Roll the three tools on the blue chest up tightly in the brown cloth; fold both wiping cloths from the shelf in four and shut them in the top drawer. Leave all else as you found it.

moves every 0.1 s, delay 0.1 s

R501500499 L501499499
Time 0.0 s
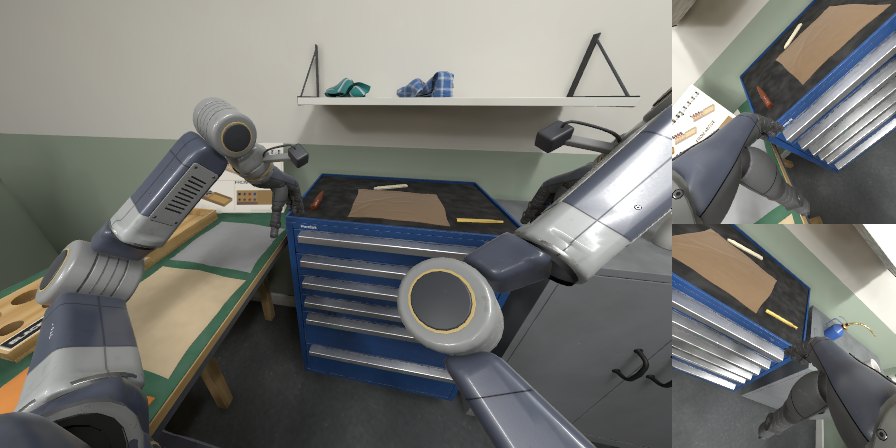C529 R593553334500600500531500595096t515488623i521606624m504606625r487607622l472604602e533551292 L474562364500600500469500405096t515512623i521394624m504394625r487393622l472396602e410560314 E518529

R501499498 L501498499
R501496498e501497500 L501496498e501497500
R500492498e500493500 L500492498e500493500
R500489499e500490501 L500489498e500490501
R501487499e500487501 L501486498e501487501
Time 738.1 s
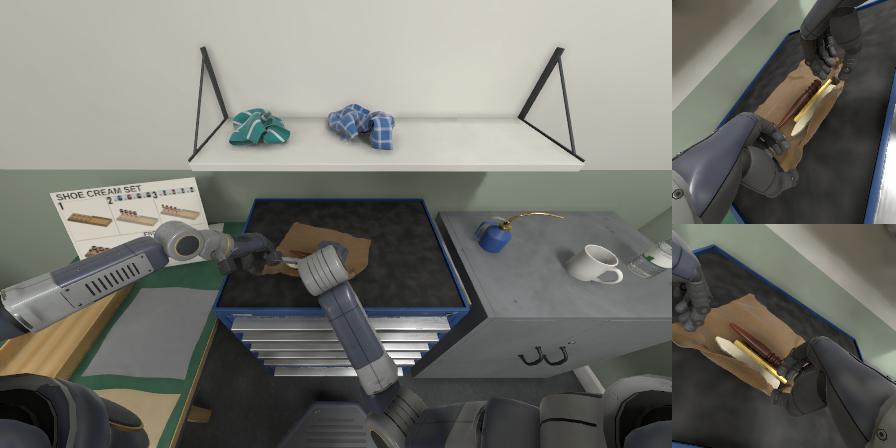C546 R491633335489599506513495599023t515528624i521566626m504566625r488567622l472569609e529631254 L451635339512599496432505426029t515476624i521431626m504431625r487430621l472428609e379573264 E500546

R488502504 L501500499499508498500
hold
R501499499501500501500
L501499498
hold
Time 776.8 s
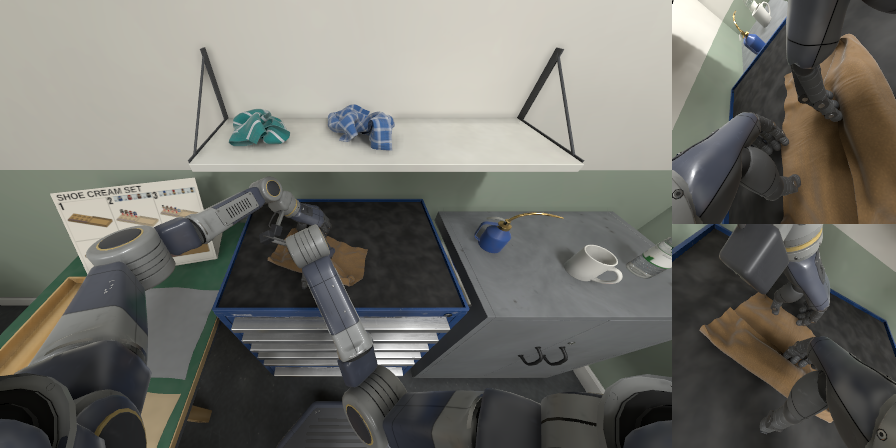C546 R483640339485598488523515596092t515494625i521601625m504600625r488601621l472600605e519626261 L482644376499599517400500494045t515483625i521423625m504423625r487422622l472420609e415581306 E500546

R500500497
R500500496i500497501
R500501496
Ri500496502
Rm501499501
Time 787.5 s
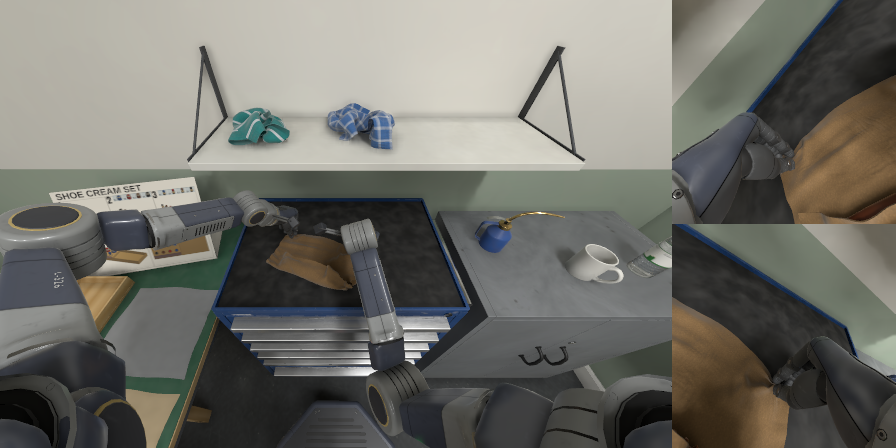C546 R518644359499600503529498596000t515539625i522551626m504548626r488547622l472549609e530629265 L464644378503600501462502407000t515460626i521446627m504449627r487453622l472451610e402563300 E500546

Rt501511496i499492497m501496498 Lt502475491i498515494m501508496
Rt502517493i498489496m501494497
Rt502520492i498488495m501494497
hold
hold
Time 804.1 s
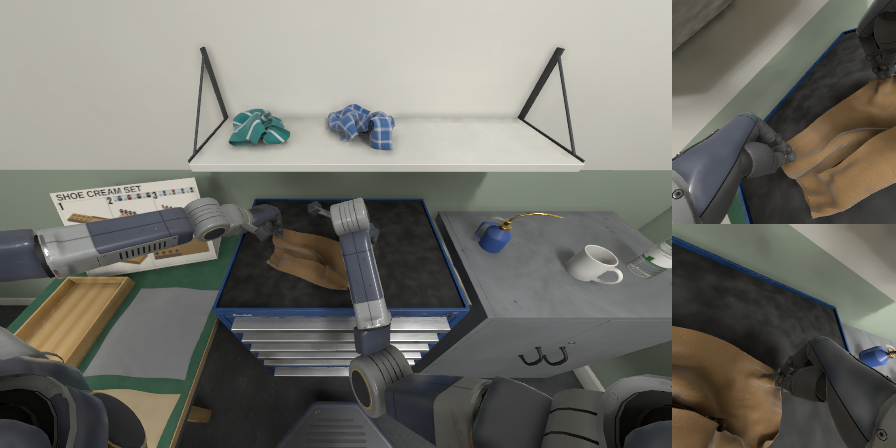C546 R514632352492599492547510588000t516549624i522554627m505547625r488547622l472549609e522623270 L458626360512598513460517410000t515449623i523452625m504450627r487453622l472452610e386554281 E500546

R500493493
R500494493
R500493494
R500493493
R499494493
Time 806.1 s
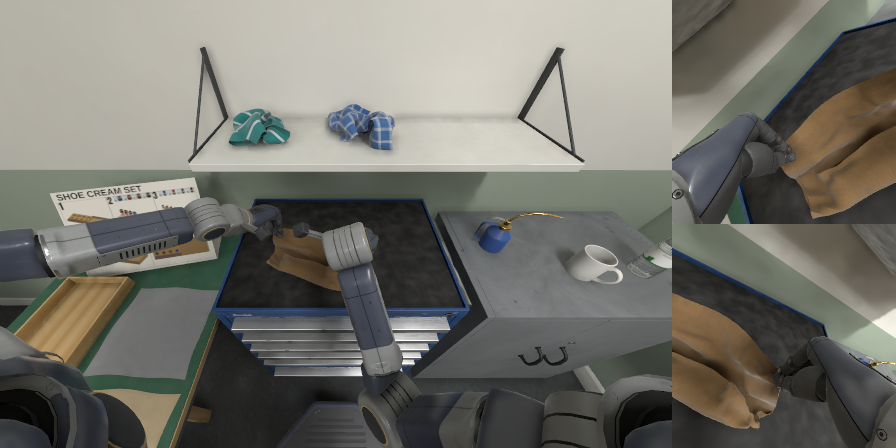C546 R511622338497600508534493594000t516549624i522554627m505547625r488547622l472549609e527629260 L458626360512598513460517410000t515449623i523452625m504450627r487453622l472452610e386554281 E500546

hold
hold
hold
R503498496 L500498498t503477489i496515493m501511494
R504496494 L498496498t504475488
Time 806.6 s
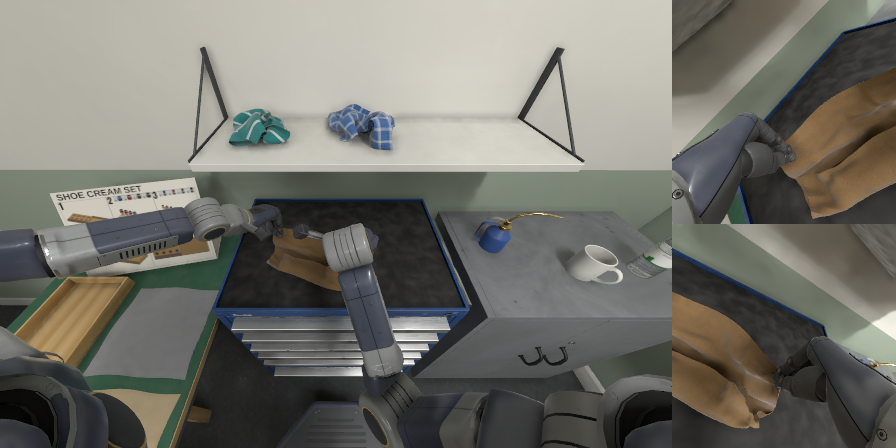C546 R512621337497600508534493594000t516549624i522554627m505547625r488547622l472549609e527629260 L458625360512598513460517410000t515449623i523452625m504450627r487453622l472452610e386554280 E500546

R504495493 L497495498
R504495493 L497496498t504475487i497516492
R504496493501500500500 L498497498
R502498493 L498497498
R501499493501499499500 L497497497
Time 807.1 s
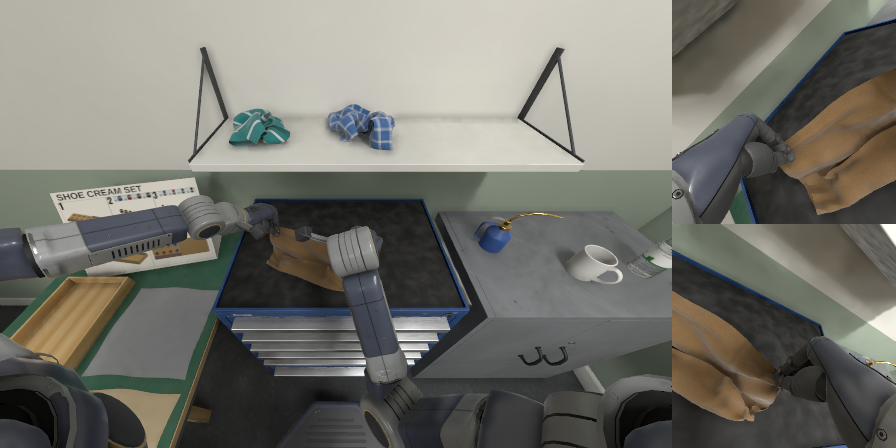C546 R513619334497600509534492594000t516549624i522554627m505547625r488547622l472549609e528630259 L456624360512598513460517410000t513449623i521452625m503450627r487453622l472452610e385552279 E500546

R501499493502499499500 L497497496501500500500
R501500493503499499500 L497497496502500499500
R501500494 L497498495502500499500
R501499494502500500500 L498499495502500499500
R500499494503499499500 L498499495502500499500
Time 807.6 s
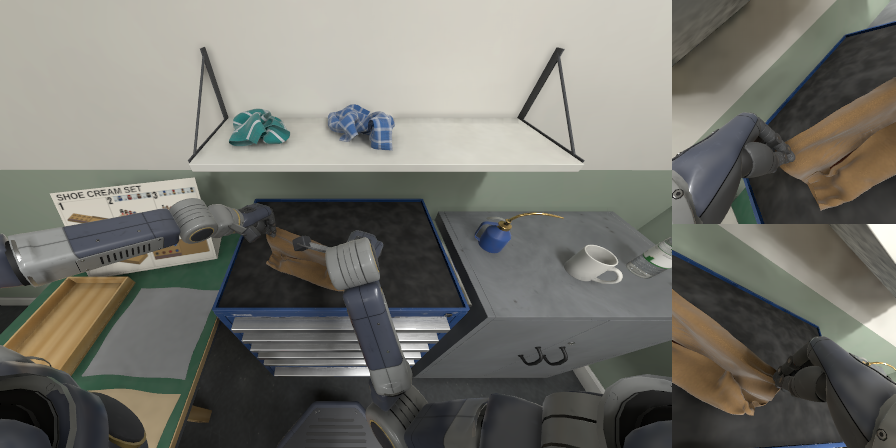C546 R513619331499599513532488594000t516549624i522554627m505547625r488547622l472549609e530631256 L454623358513598516460520411000t513449623i521452625m503450627r487453622l472452610e383553275 E500546

R500500494503499499500 L499499494502500500500
R500500494502499500500 L499499494502500500500
R500500495502499500500 L499499494502500499500
R500500495502499499500 L499499494
L499499496501500500500
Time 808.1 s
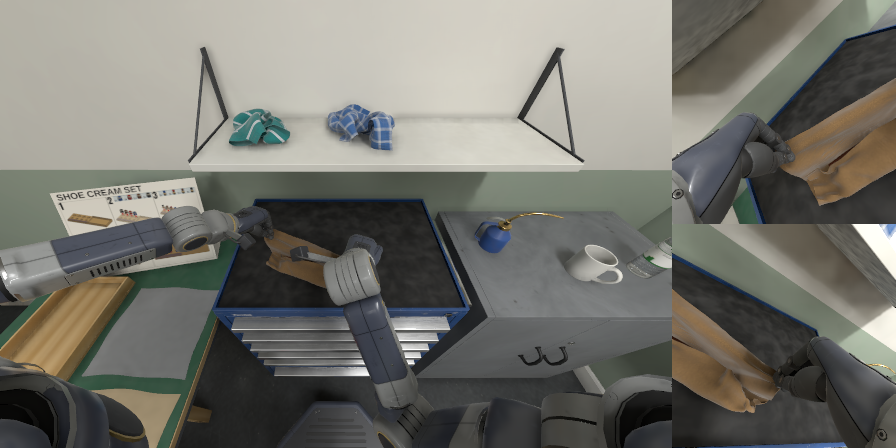C546 R512620329500598518530483594000t516549624i522554627m505547625r488547622l472549609e533633254 L453623356515597519460524411000t513449623i521452625m503450627r487453622l472452610e380555271 E500546

hold
hold
hold
hold
R499501494 L500500496
R498503489 L499501493
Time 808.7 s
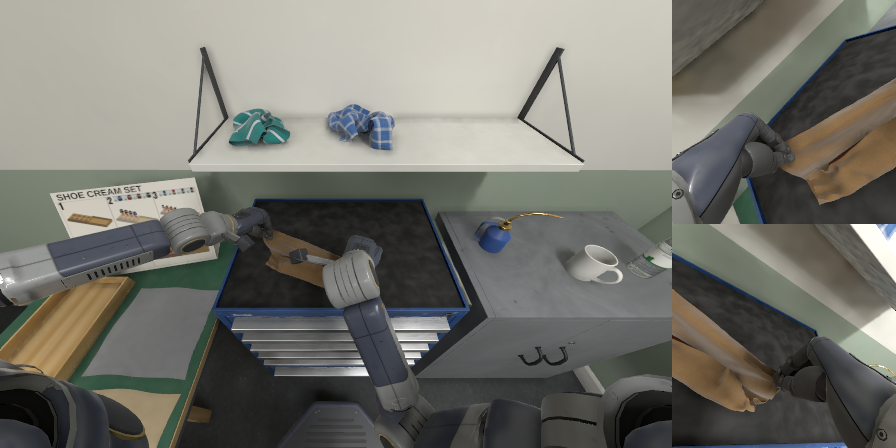C546 R512620329500598518530483594000t516549624i522554627m505547625r488547622l472549609e534633253 L452623355515597520460524411000t513449623i521452625m503450627r487453622l472452610e380556270 E500546

R497504487 L498502491
R497505487 L498502492
R498505488 L499503492
R498506490 L499503493
R498507490 L499503493
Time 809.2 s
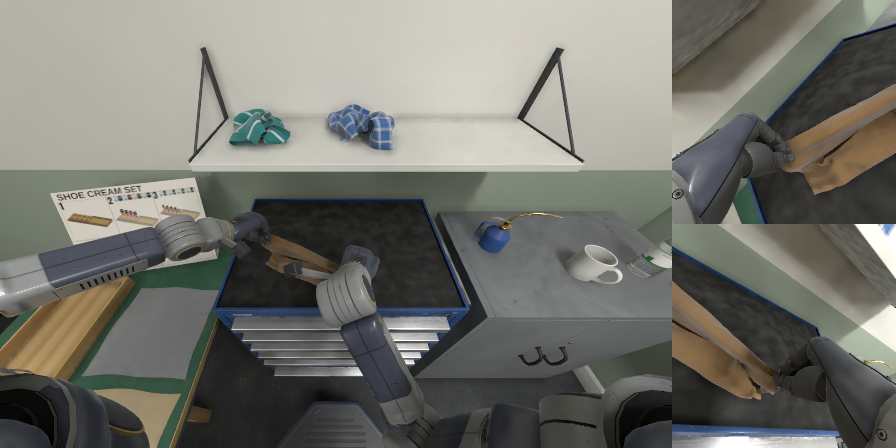C546 R510622323500598518530483594000t516549624i522554627m505547625r488547622l472549609e538635250 L451624351515597520460524411000t513449623i521452625m503450627r487453622l472452610e379558267 E500546

R498507490 L499503493
R498507490 L499504493
R498509491 L499504493
R498509491 L499504494
R499509492 L499505494e499502497
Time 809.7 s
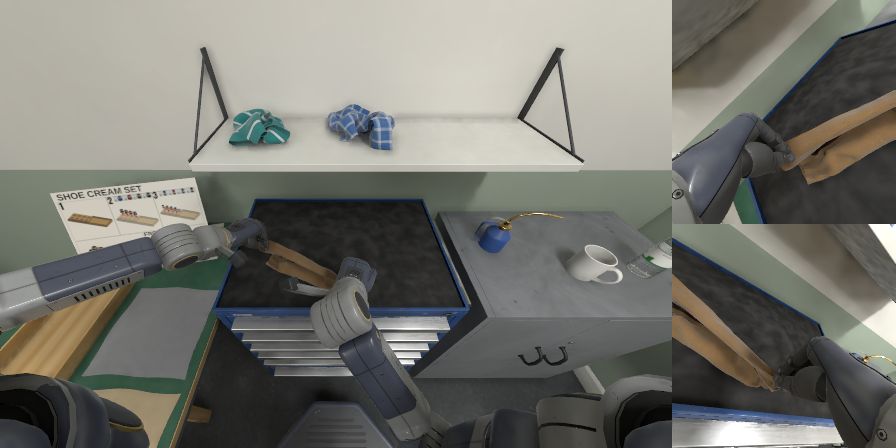C546 R508627318500598518530483594000t516549624i522554627m505547625r488547622l472549609e543636246 L450627348515597520460524411000t513449623i521452625m503450627r487453622l472452610e377561263 E500546

R499509493501500500500 L499505494
R499509493502500500500 L499505494
R499507494503499499500 L500505495
R500507495504499499500 L500505495
R500506495504499499500 L499506495501500500500
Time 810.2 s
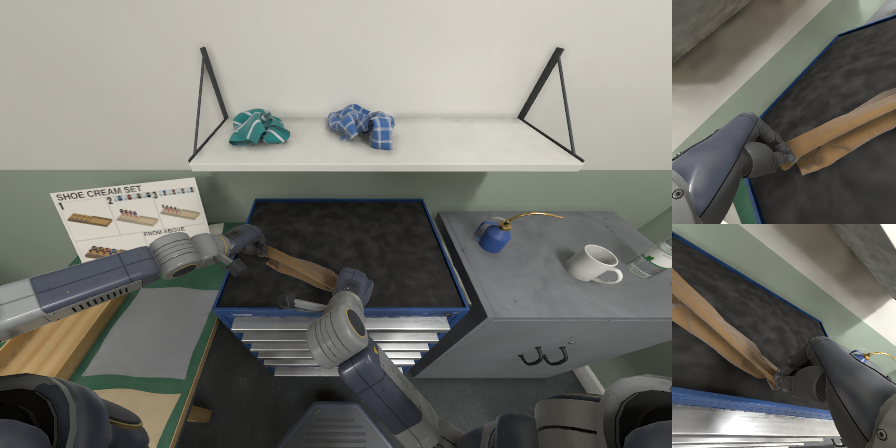C546 R507632315501598522529479593000t516549624i522554627m505547625r488547622l472549609e549637243 L449630346515597520460524411000t513449623i521452625m502450627r487453622l472452610e377563261 E500546

R500506495504499499500 L499506495503500499500
R500506496504499499500 L499506494505500498500
R500505496504500499500 L499506494505500498500
R500504496504499499500 L499507495506500497500
R501505497504499499500 L499507496506500497500
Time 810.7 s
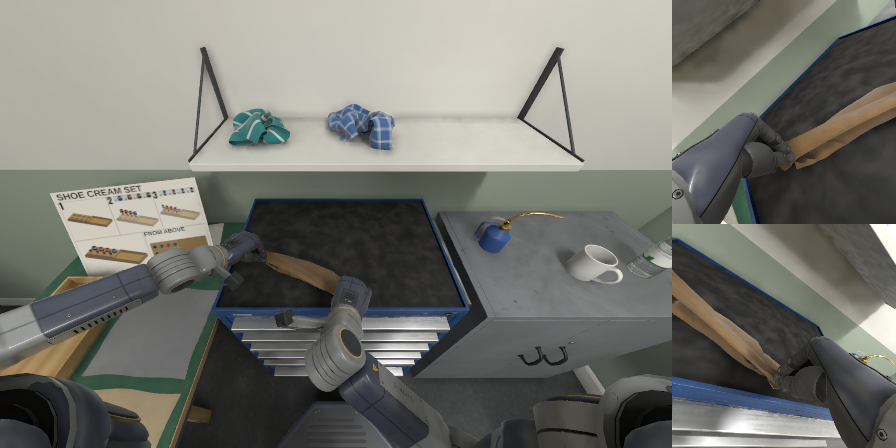C546 R506635314503596529528471592000t516549624i522554627m505547625r488547622l472549609e556637241 L448634344518595527461532414000t513449623i521452625m502450627r487453622l472452610e376575252 E500546

R501505498503499499500 L500507496506500498500
R501503498503499499500 L500506496505500498500
R501501498502500499500 L500503497503500498500
hold
hold
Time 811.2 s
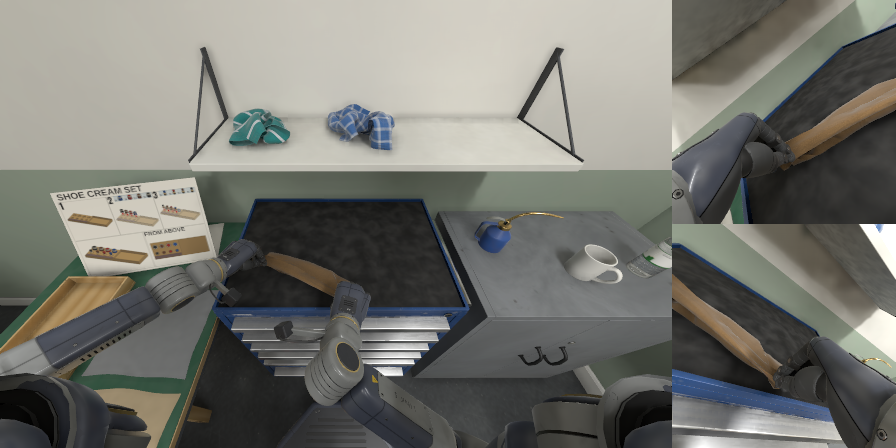C546 R506637313504594534526466590000t516549624i522554627m505547625r488547622l472549609e558637240 L448637343522591535463541417000t513449623i521452625m502449627r487453622l472452610e377583245 E500546

hold
hold
hold
R502504501499500501500 L501501498
R502508503497500501500 L500503496
R502507502495500501500 L500505496
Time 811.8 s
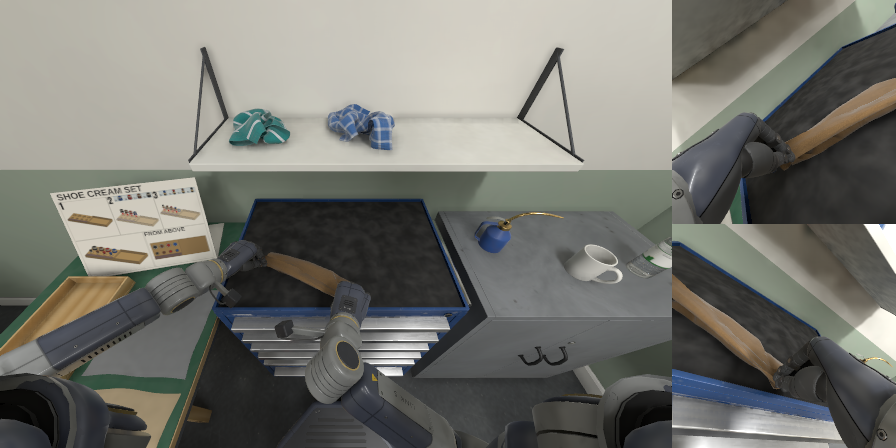C546 R507639314504595532526468591000t516549624i522554627m505547625r488547622l472549609e558637240 L448638342522591535463540416000t513449623i521452625m502449627r487453622l472452610e377584245 E500546

R502503502494500502500 L500505497500500501500
R502501502494500502500 L500504499497500502500
R502501501493500502500 L501504500494500503500
R502501501493500502500 L502504500491500504500
R502500501494500502500 L502504501488500506500
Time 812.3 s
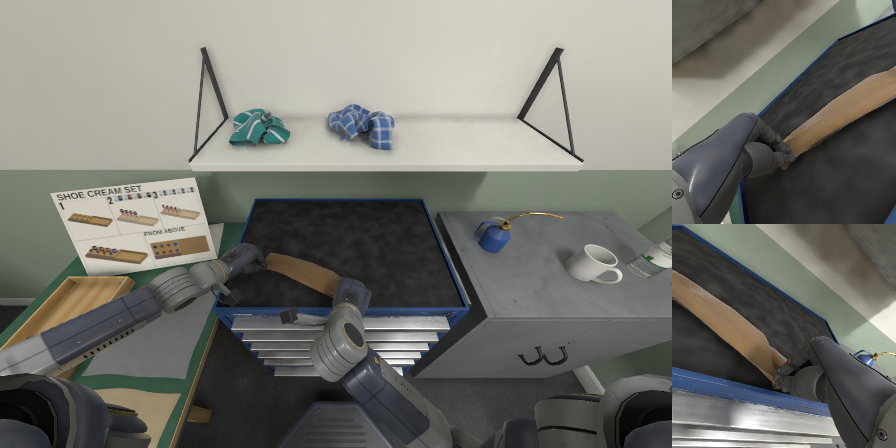C546 R507640315500598520527481594000t516549624i522554627m505547625r488547622l472549609e554637241 L448641341518595526461531413000t513449623i521452625m502450627r487453622l472452610e377579250 E500546

R502500500494500502500 L502504501487500506500
R501500500494500502500 L502503501489499505500e503467533
L501502500493499504500
R501499499499500500500
hold
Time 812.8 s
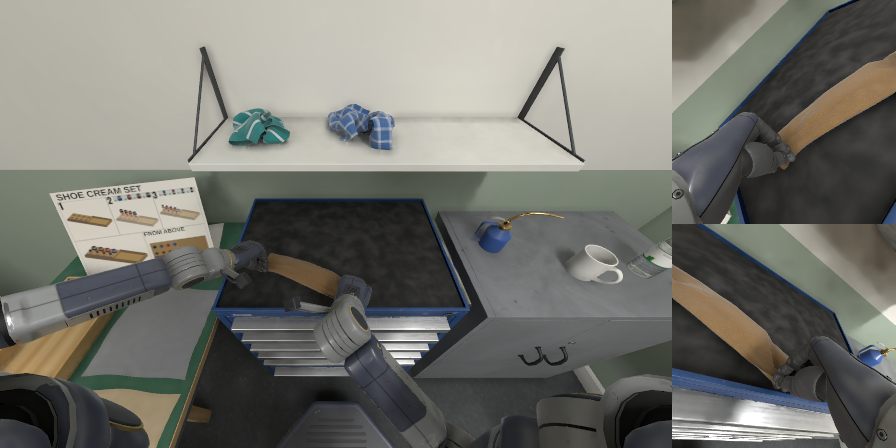C546 R507640315498599512527489596000t516549624i522554627m505547625r488547622l472549609e551637242 L447643341510599510460513409000t513449623i521452625m502450627r487453622l472452610e378566264 E500546

hold
Rt503531483i496476489m500491495 Lt506471484i497518491m503513493e500503499
Rt504534480i496474488m501490494 Lt506468482i497520490m503514493e499512494
Rt503535480 Lt507467481e499522489
Le500527487
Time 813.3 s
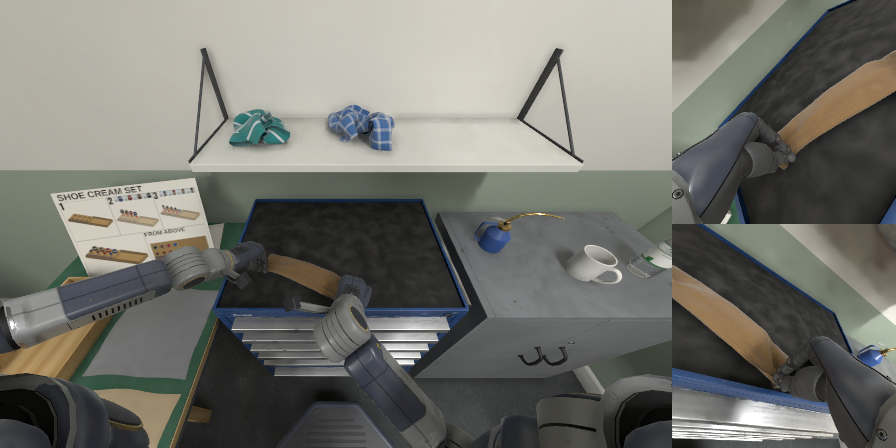C546 R507641315498599512527489596000t514551623i523553626m503544624r488547622l472549609e551637242 L447643341510599510460514409000t513448623i522453625m501450627r487453622l472452610e377572261 E500546

Rm502493496 Le502529487
Li496520489e504531487
Rt507528483 L501499499t507468481e506530488
R502499499t505518490i498485493m500503501r499505500l499504501 L501499499t505479489i498512494m503508495r500496500l499496500e504518492
R502498499t503493500i499502499m499515504r500510500l499510501 L500498499t503504499i499496500m502495498r499486501l498486501e501505497
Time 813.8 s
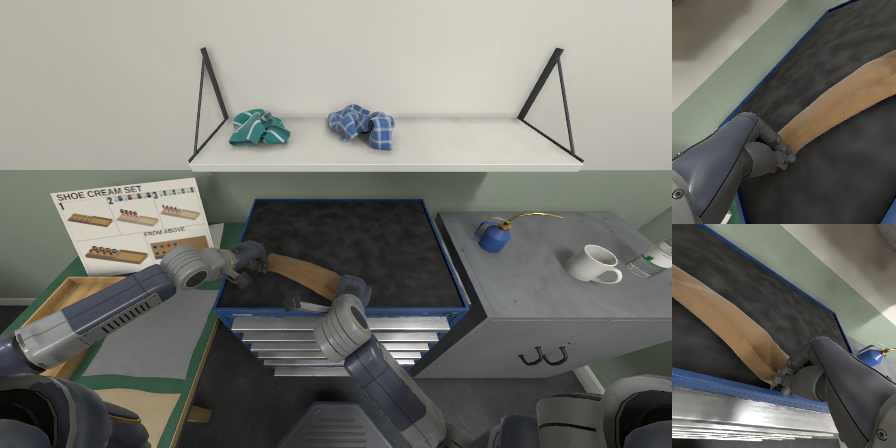C546 R507641315498599512527489596000t512555621i521551626m505539620r487547622l472550609e551637242 L447643341510599510460514409000t513448623i521453624m501450627r487452622l472451610e379586255 E500546

R502497498t503478503i501514500m499526505r500518500l500518501 L499497498t503520502i500487501m503485499r500483501l500482500
R503496497t504472504i501514501m498527507r500514500 L498497497t504527503i501482501m503485499
R504495496t502471505i501513502m498522507r501508499l501508499 L497496498t505531503i501481502m503487498r501492499
R506494496t500470506i501512502r500506500l501505499 L496494499t504520501m501494499r501495499l501495499
R510491496i501505500m500509502r500504500 L495492499t500505500m500499500r500497499
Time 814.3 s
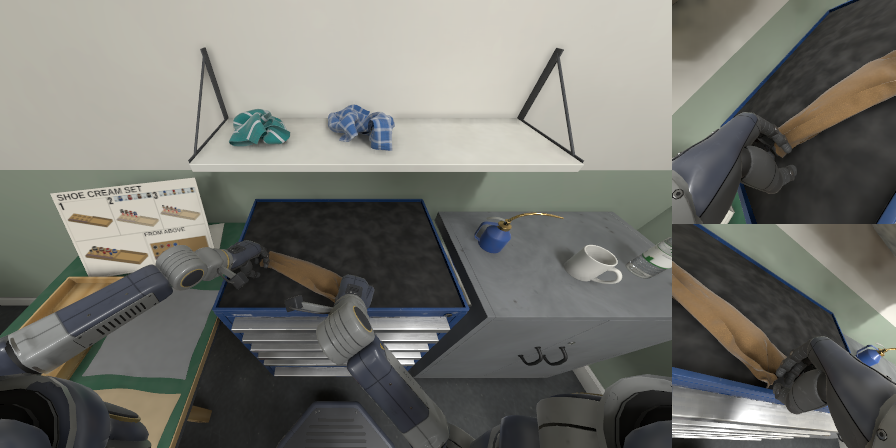C546 R509638314498599512527489596019t515530624i522566627m503562625r488565621l472567609e552637242 L445641341510599511460514409028t516476624i521434625m505431625r488434622l472433609e379584254 E500546

R515488496i500502500 L495491499
R518488497t500499500 L495491500t499497501
R519489498t501500501i499499499m501501500 L494490501
R520491499 L494490501t500499500
R520493500 L494491500
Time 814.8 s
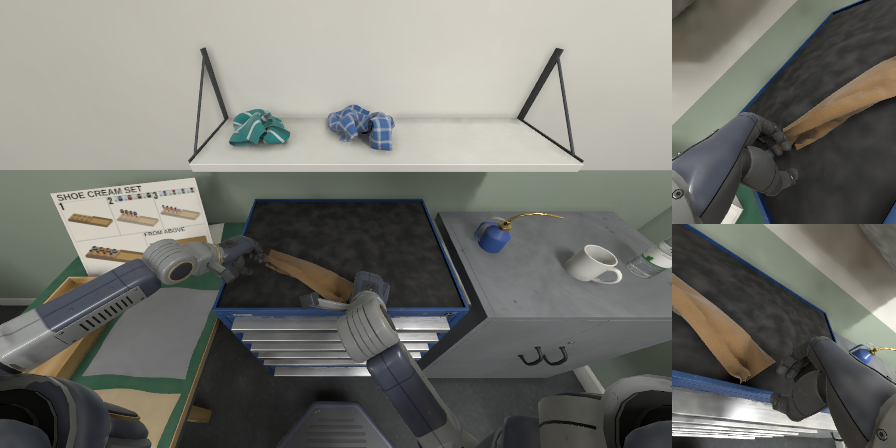C546 R518632313498599512527489596026t515526624i521567626m504567625r487568622l473570609e553637241 L442636342510599511460514409026t515474625i521433625m504432625r487432622l472430609e377580252 E500546

R521494501 L494492500
R521494503 L494492500
R521495504 L493491501
R521496504 L493492501
R521498505 L496495500e499494500
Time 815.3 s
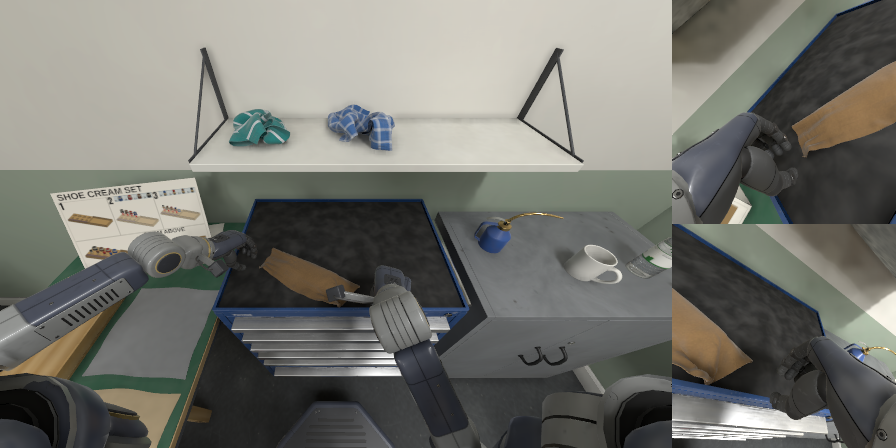C546 R529630315498599512527489596026t515526625i521567625m504567625r487568622l473570609e555637239 L438632342510599511460514409026t515474624i521433625m504432625r487432622l472430609e376576251 E500546

R520499506 Le499495501
R513499503
R505499500
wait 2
Lt503499500i500496500
Lt525489498i501477501m499489503r500496501
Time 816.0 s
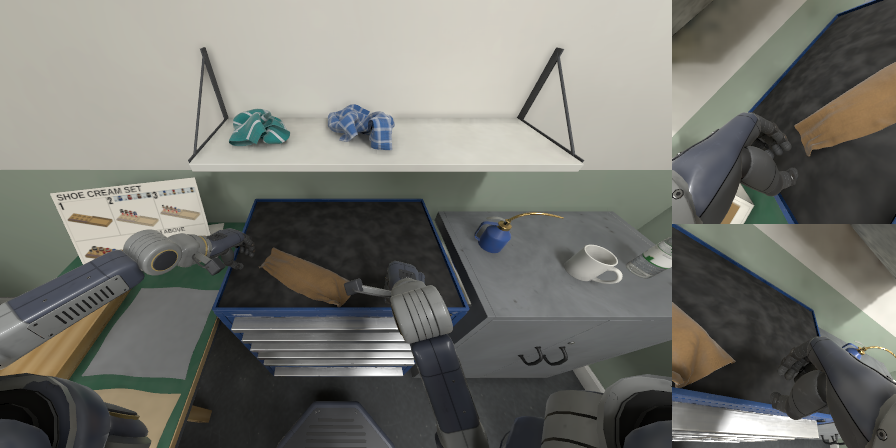C546 R534629317498599512527489596026t515526625i521567625m504567625r487568622l473570609e556637238 L437632343510599510460514409026t515474624i521433625m504432625r487432622l472430609e376574251 E500546

Lt545469487i502456495m499464504r499478502l497491500
Lt548450471i504438479m500434491r497448495l492472495
Lt525441458i504451476m501436481r496437482l489458485
Lt498449460i503469478m501451473r496447474l491459478
Lt486469475i501487487
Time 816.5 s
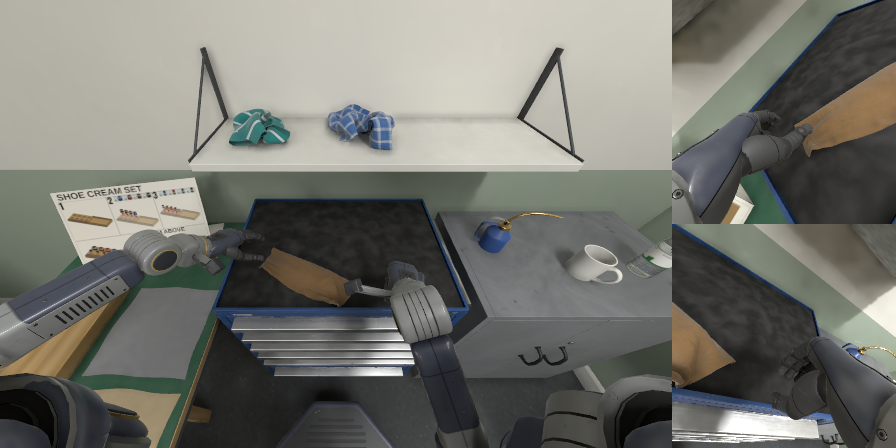C546 R534629317498599512527489596026t515526625i521567625m504567625r487568622l473570609e555637238 L437632343510599510460514409038t571418591i526366607m504363616r484374613l463396601e376574251 E500546

Li501493493r499489489l499489490
Lt493496499l500496496
Lt526517500l500498498
Lt530519498
Lt530519493
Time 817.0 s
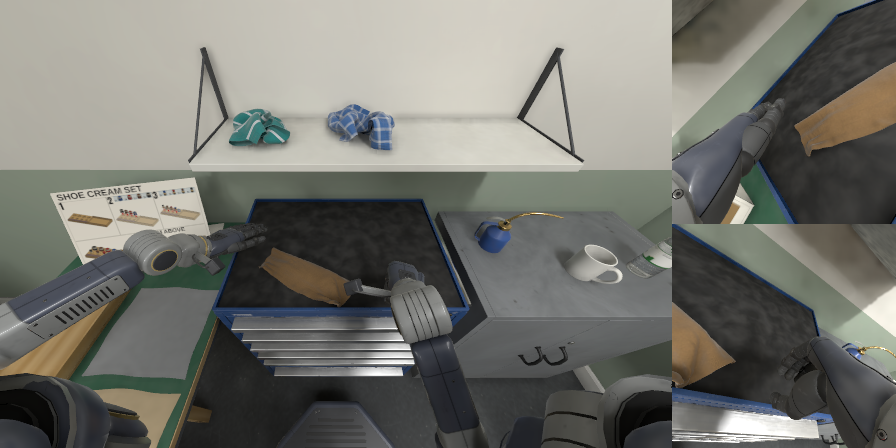C546 R534629317498599512527489596026t515526625i521567625m504567625r487568622l473570609e555637238 L437632343510599510460514409037t569404576i527356597m504347602r482355597l460377585e376574251 E500546

Lt526521489
Lt521520490
Lt517519492
Lt515522491
Lt514526489
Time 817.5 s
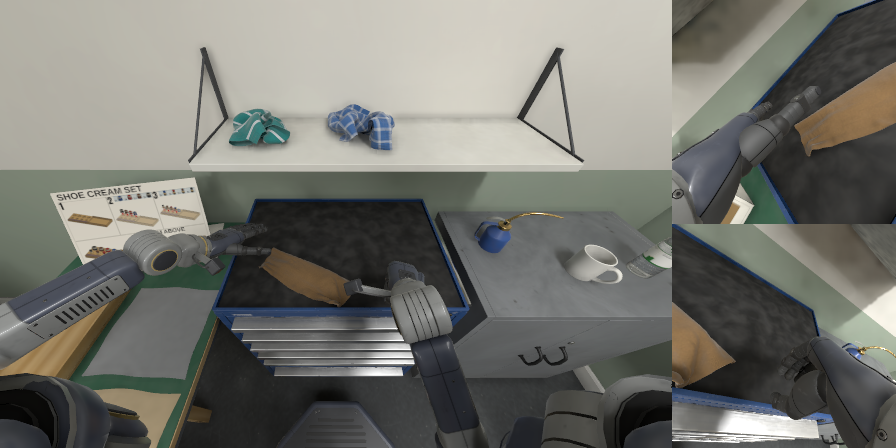C546 R534629317498599512527489596026t515526625i521567625m504567625r487568622l473570609e555637238 L437632343510599510460514409067t606434563i527356597m504347602r482355597l460377585e376574251 E500546

Lt512528488
Lt509529487
Lt506530486
Lt503530485
Lt500528486
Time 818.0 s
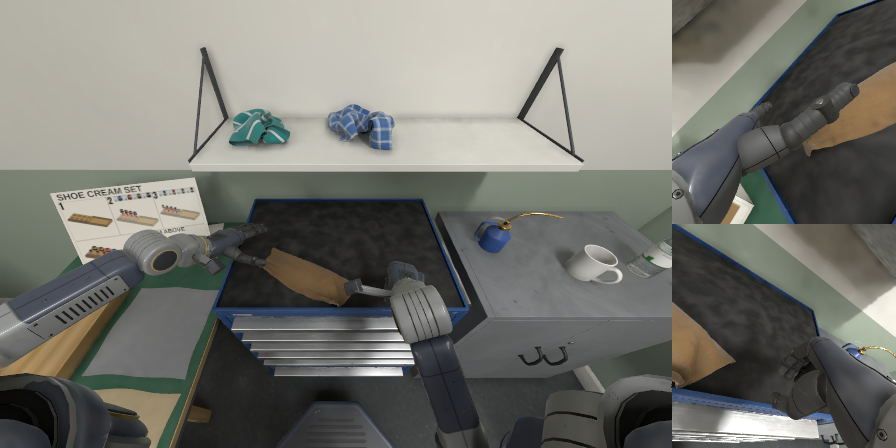C546 R534629317498599512527489596026t515526625i521567625m504567625r487568622l473570609e555637238 L437632343510599510460514409096t622476544i527356597m504347602r482355597l460377585e376574251 E500546

L506499496501501499500
L515500491502501498500t499509495
L522501488503501498500
L525501487503501498500
L525502486503501498500
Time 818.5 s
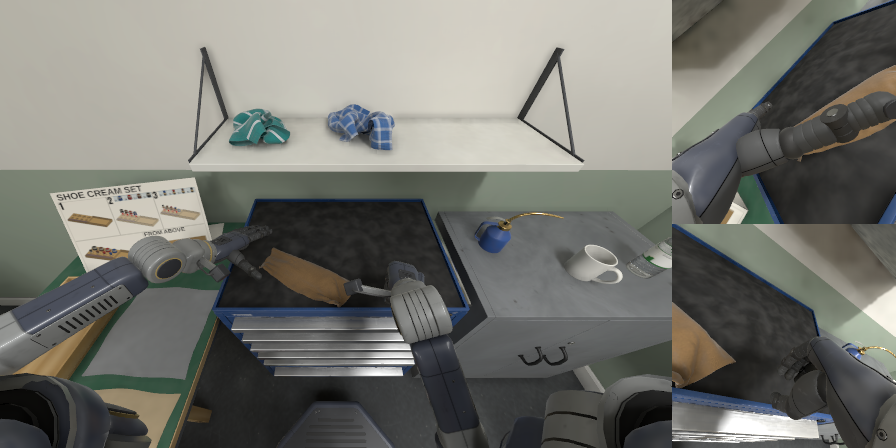C546 R534629317498599512527489596026t515526625i521567625m504567625r487568622l473570609e556637238 L444632339513598514459518411096t622499532i527356597m504347602r482355597l460377585e377580249 E500546

L524503487504501498500
L524504487504501498500
L524504487503501498500
L524505488503502498500
L524506488504502498500e511524494
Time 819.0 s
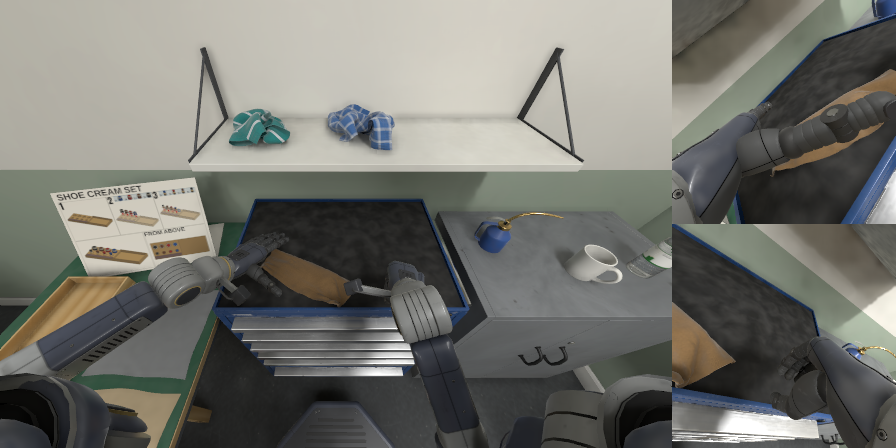C546 R534629317498599512527489596026t515526625i521567625m504567625r487568622l473570609e555637238 L457634333517597520458525413096t622499532i527356597m504347602r482355597l460377585e381594245 E500546

L524508488504501498500e513525491
L524508488504501497500
L524509489504501497500
L523511490503501498500
L521513491503501498500
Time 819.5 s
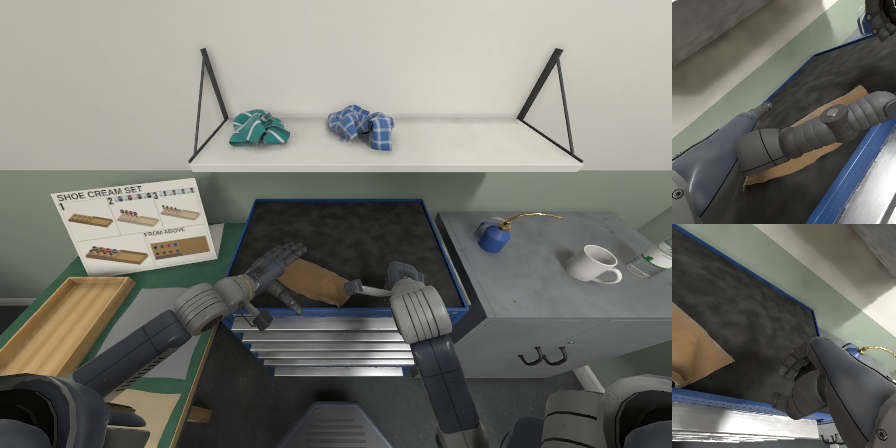C546 R534629317498599512527489596026t515526625i521567625m504567625r487568622l473570609e556637238 L471640327522594527458534416096t622499532i527356597m504347602r482355597l460377585e390608240 E500546

L519516492503501499500
L518519493502501499500
L516520494502501499500
L513516495e508508496
L507508497e501503501
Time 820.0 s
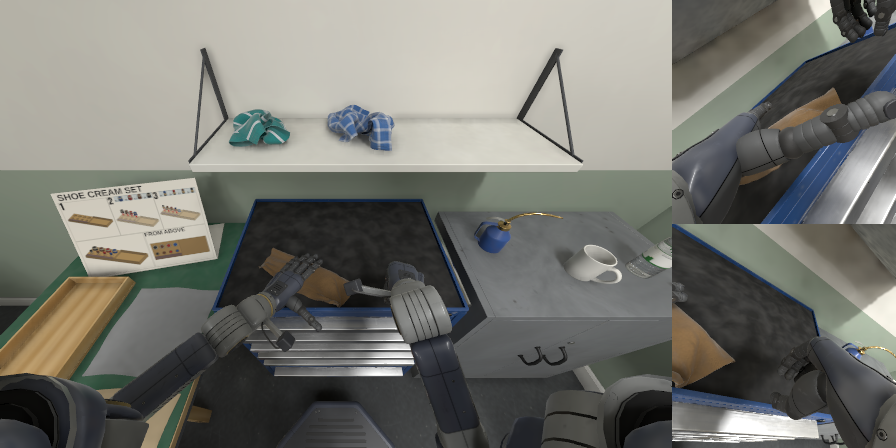C546 R534629317498599512527489596026t515526625i521567625m504567625r487568622l473570609e555637238 L480649324525592531457539418096t622499532i527356597m504347602r482355597l460377585e398617234 E500546

Le499500501
L500500499500500499500
hold
hold
L500501498
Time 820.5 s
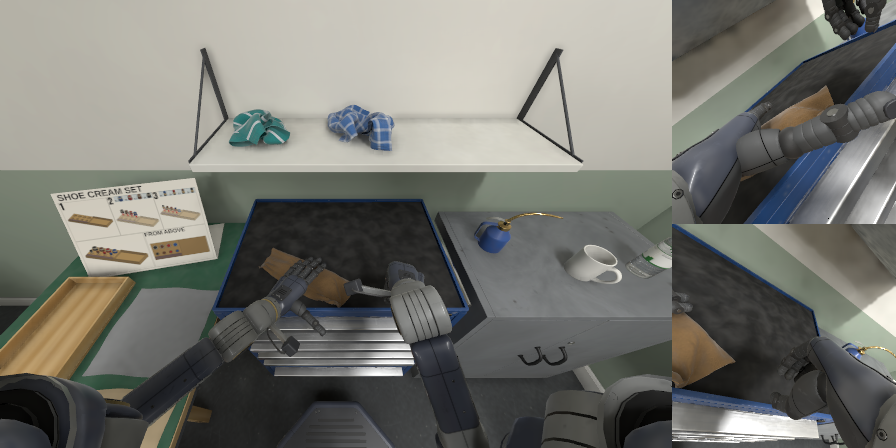C546 R534629317498599512527489596026t515526625i521567625m504567625r487568622l473570609e556637238 L481651324526592531457539418096t622499532i527356597m504347602r482355597l460377585e398617234 E500546

L500503498e497498503
L500505499e496497505
L500505499e497498504
L501504499e499500501
L501504499e501501500
